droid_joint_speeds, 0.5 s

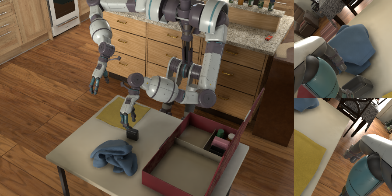R joints 37 84 -57 132 -151 52 -112, 475 -366 132, 0 0 -100, 100 -1 0, 119, tips 21 -14 152, 30 130 154, 6 130 155. L joints 45 13 -48 103 -1 -101 45, 662 -7 122, -2 21 -98, -100 -8 1, 50, tips 21 -24 154, 30 -94 155, 6 -93 155. Torso joints 553. Base. Camera 1818 787 1360, -69 -41 -60, -52 86 1

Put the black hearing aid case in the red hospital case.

[0.00, 0.00, 0.00, 0.00, 0.00, 0.00, 0.00, 0.00, 0.000, 0.000, 0.000, 0.000, 0.000, 0.000, 0.000, 0.000, 0.000, -0.10, 0.01, -0.03, -0.12, -0.08, 0.16, 0.08, 0.58, 0.000, 0.000, 0.000, 0.000, 0.000, 0.000, 0.000, 0.000, 0.000, 0.000, 0.000, 0.000, 0.000]
